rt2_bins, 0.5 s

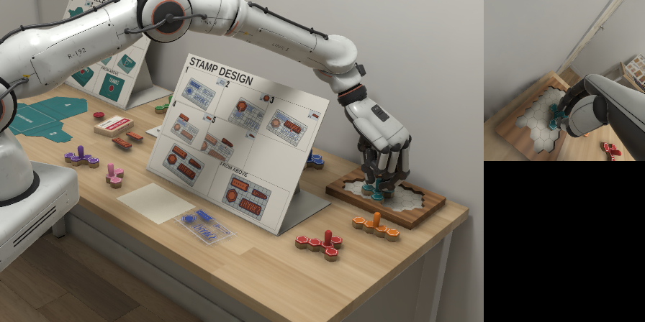R 547 -650 60, 1 4 -100, -25 -97 -4, 13, tips 22 49 177, 34 84 178, 9 84 178, -14 58 93, -31 57 83. Base. Camera -855 -790 802, 84 28 -46, 32 -95 2

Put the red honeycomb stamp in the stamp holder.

0 116 120 167 132 125 118 220 128 125 128 128 130 128 128 130 128 128 128 128 128 127 128 128 128 128
